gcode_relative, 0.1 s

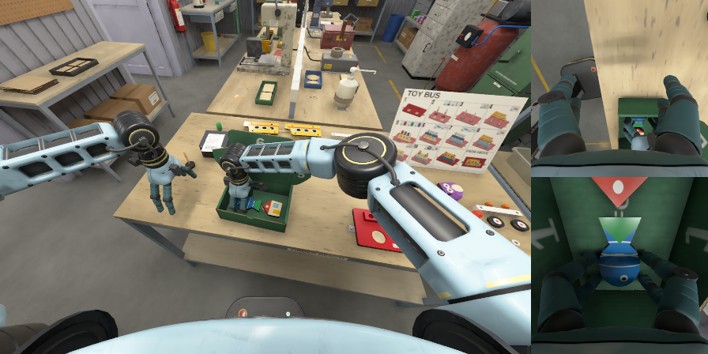R 465 82 875, 0 0 -100, -98 22 0, 58, tips 18 -37 131, 19 37 131, -19 37 131, -19 -37 131. L 433 268 991, 0 0 -100, 97 -23 0, 112, tips 19 66 131, 19 -66 131, -19 -66 131, -19 66 131. Base. Head 0 52. Camera 130 2 1443, 62 0 -79, 0 -100 0

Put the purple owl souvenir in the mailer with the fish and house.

T1 G91 G1 X-2.4 Y0.0 Z20.9 A0.0 B0.0 C0.0 S58.5
